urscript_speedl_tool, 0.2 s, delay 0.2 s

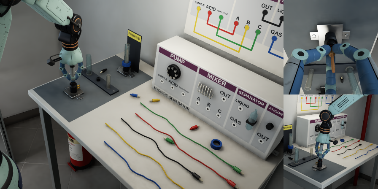R -229 699 987, -1 100 5, -26 -5 96, 6, tips 0 -9 145, 10 6 146, -11 6 146. Base. Camera 1641, 5 61 79, 100 -8 0

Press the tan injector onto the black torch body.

speedl(in_tool([0.001, 0.002, -0.052, 0.00, 0.00, 0.00]), a=5)
rq_move(226)
set_thumb([0.000, -0.031, 0.002])
set_index([0.019, 0.010, 0.002])
set_middle([-0.021, 0.009, 0.003])
set_base([0.000, 0.000, 0.00])
